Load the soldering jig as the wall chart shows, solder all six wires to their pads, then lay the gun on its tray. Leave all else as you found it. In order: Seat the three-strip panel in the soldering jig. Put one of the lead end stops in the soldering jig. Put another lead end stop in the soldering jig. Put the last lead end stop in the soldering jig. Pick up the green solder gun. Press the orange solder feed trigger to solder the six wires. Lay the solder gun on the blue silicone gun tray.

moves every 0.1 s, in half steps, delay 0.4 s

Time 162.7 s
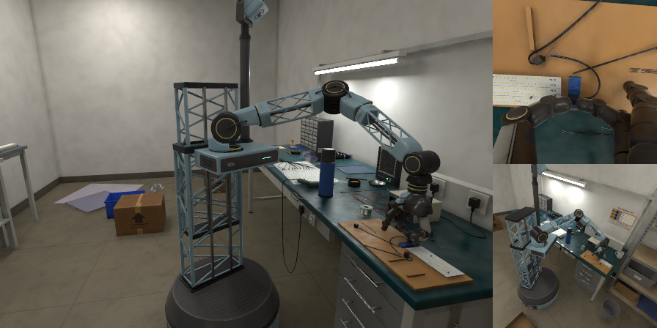C514 R646626478500600500479500598006t500483659i530595676m500512660r470595676e598505570

hold
hold
hold
hold
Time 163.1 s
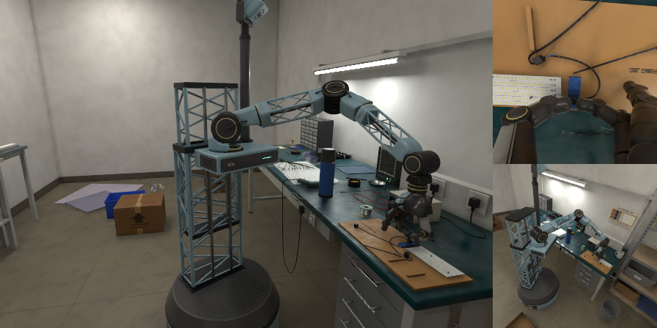C514 R646626478500600500479500598006t500483659i530595676m500512660r470595676e598505570

hold
hold
hold
hold
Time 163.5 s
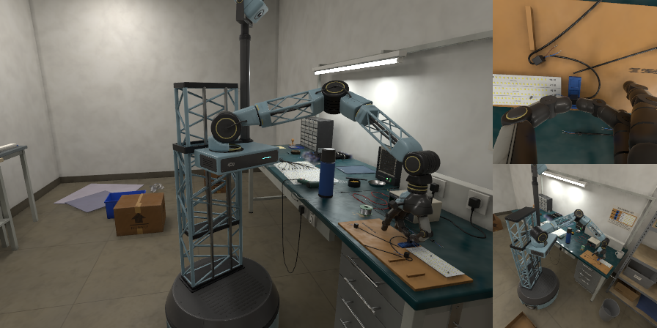C514 R646626478500600500479500598006t500483659i530595676m500512660r470595676e598505570

hold
hold
hold
hold
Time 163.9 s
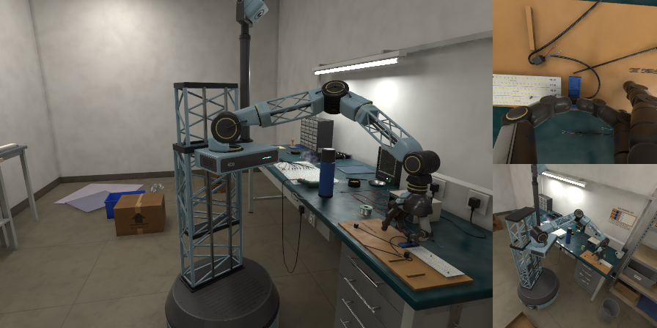C514 R646626478500600500479500598006t500483659i530595676m500512660r470595676e598505570

hold
hold
hold
hold
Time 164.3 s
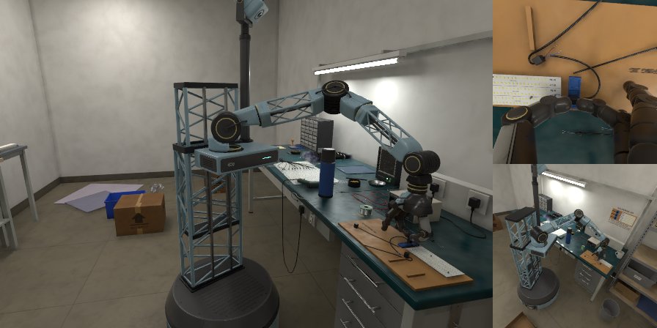C514 R646626478500600500479500598006t500483659i530595676m500512660r470595676e598505570

hold
hold
hold
hold
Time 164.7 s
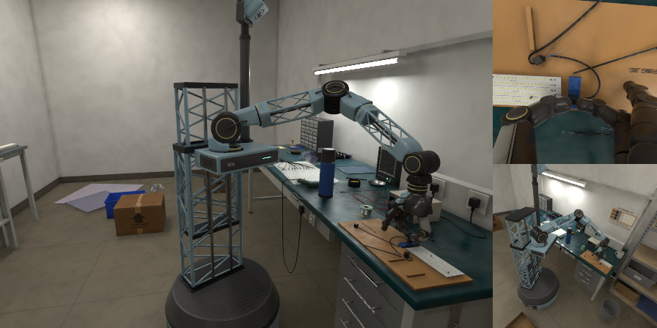C514 R646626478500600500479500598006t500483659i530595676m500512660r470595676e598505570

hold
hold
hold
hold
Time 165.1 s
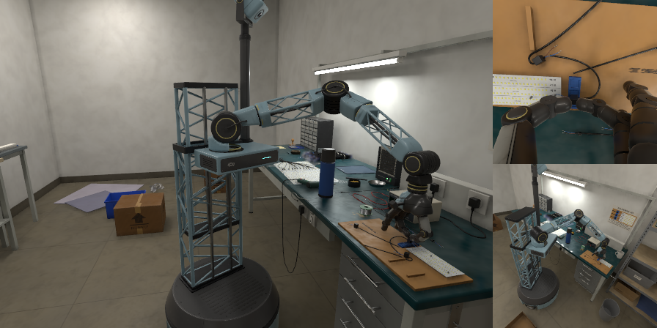C514 R646626478500600500479500598006t500483659i530595676m500512660r470595676e598505570

hold
hold
hold
hold
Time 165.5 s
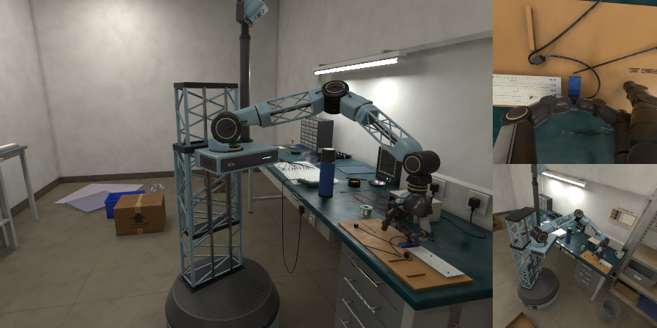C514 R646626478500600500479500598006t500483659i530595676m500512660r470595676e598505570

hold
hold
hold
hold
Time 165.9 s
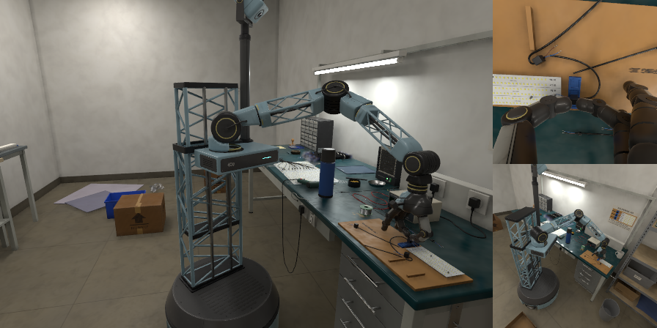C514 R646626478500600500479500598006t500483659i530595676m500512660r470595676e598505570

hold
hold
hold
hold
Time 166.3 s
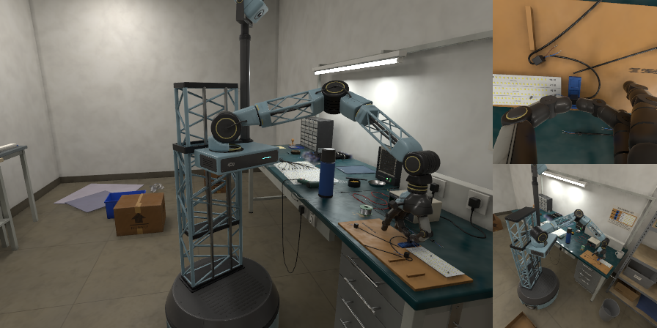C514 R646626478500600500479500598006t500483659i530595676m500512660r470595676e598505570

hold
hold
hold
hold
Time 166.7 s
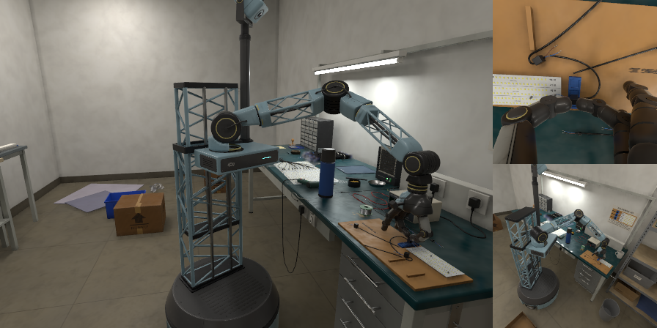C514 R646626478500600500479500598006t500483659i530595676m500512660r470595676e598505570

hold
R496502499500502500500
R494506500500504500500
R496508499
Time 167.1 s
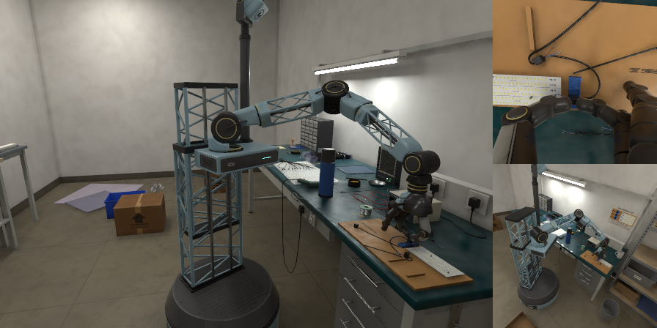C514 R646626478500600500479500598006t500483659i530595676m500512660r470595676e598505570

R498508501
R500508500
R500512500
R500516500
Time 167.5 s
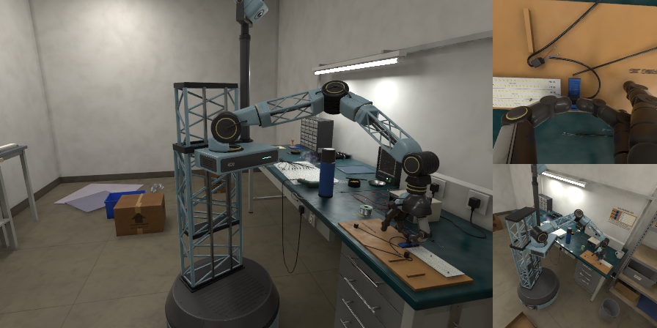C514 R645627478500600500481500598006t500483659i530595676m500512660r470595676e598505570

R498520501
R498524501
R498526501
hold
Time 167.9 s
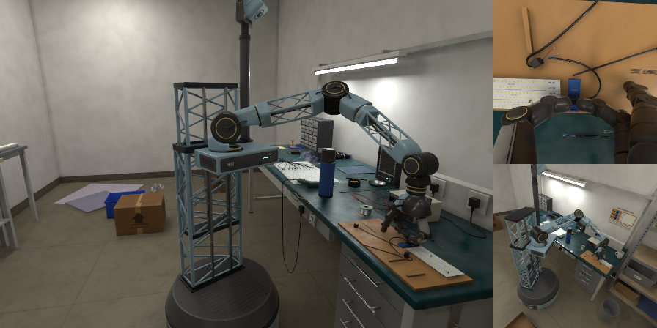C514 R645628478500600500481500598006t500483658i530595676m500512660r470595676e598506570

R498522501
R498516501
R498510501
R498504501
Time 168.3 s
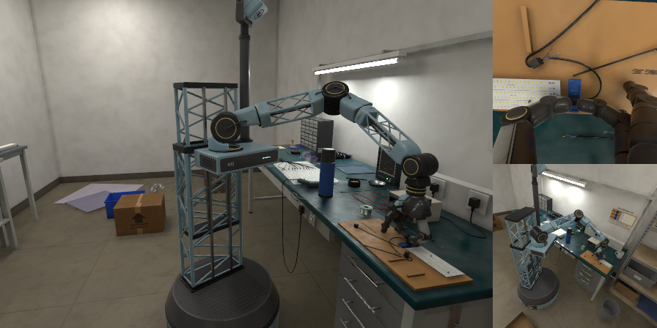C514 R645628478501600500481500598007t500483657i530595676m500513659r470595676e598506570

R498498501
R498498501
hold
hold
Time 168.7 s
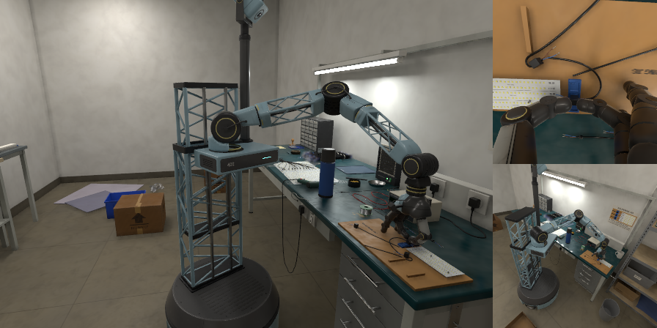C514 R645628478500600500481500598007t500483658i530595676m500513660r470595676e598506570

hold
hold
hold
hold
